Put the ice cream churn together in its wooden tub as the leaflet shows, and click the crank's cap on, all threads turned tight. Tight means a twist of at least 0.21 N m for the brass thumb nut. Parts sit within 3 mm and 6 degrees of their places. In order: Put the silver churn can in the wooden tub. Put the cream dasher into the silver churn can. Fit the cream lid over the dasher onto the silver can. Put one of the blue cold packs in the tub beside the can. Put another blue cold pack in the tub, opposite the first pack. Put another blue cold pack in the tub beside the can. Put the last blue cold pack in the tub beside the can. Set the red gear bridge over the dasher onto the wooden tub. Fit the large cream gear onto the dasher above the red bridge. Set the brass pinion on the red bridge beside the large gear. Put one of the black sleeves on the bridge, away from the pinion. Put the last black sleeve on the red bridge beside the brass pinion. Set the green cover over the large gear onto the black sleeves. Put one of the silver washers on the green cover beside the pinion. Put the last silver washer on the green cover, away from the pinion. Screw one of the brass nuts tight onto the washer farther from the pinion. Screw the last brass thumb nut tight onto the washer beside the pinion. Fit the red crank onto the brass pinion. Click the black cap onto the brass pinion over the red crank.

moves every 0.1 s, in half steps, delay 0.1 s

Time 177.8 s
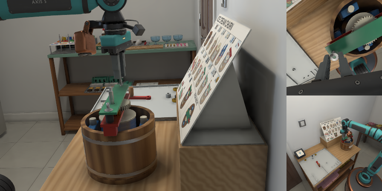C518 R479560478500600500464500407021

R500512500
R497510499
R497504499
hold
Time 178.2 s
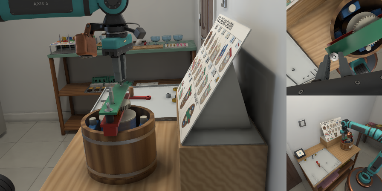C518 R479562478499600500464500407021

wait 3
R498508501
R498518501
R497522499
R497518499
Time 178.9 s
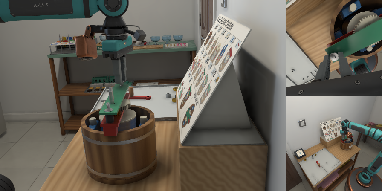C518 R479564478499600500464500407021

R497510499
hold
hold
hold
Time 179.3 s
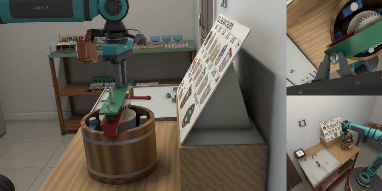C518 R479566478499600500464500407021

R497498499502500499513
hold
R497496499
hold
